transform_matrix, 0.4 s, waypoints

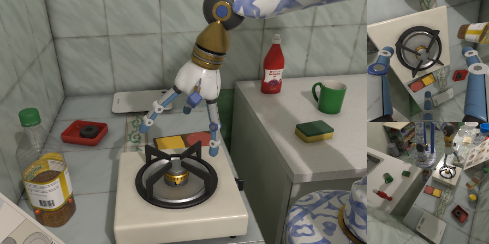R 357 307 200, 21 22 -95, 92 28 26, 142, tips 0 -82 147, 71 41 147, -71 41 146. Camera -135 630 552, 72 -48 -50, -56 -83 -1
matrix: -0.327 0.923 0.206 0.357 0.933 0.281 0.224 0.307 0.149 0.265 -0.953 0.200; gripper: 0.142; thumb: 0.000 -0.082 0.147; index: 0.071 0.041 0.147; middle: -0.071 0.041 0.146

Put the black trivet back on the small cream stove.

matrix: -0.343 0.877 0.336 0.363 0.912 0.226 0.341 0.310 0.223 0.423 -0.878 0.232; thumb: 0.000 -0.083 0.146; index: 0.071 0.042 0.146
